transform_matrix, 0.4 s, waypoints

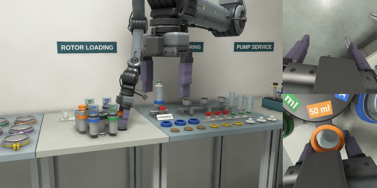R 146 -250 48, 18 -9 -98, -48 -88 -1, 63. L 505 295 301, 0 0 -100, 0 -100 0, 94. Base. Camera 957 655 394, -71 -68 -18, -69 72 0
right matrix: 0.856 -0.483 0.182 0.146 -0.474 -0.876 -0.093 -0.250 0.205 -0.007 -0.979 0.048; gripper: 0.063
left matrix: 1.000 0.001 0.000 0.505 0.001 -1.000 0.000 0.295 0.000 0.000 -1.000 0.301; gripper: 0.094
base: 0.000 0.000 0.000

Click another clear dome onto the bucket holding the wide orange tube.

right matrix: 0.856 -0.483 0.182 0.140 -0.474 -0.876 -0.093 -0.249 0.205 -0.006 -0.979 0.079
left matrix: 1.000 0.001 0.000 0.505 0.001 -1.000 0.000 0.294 0.000 0.000 -1.000 0.301
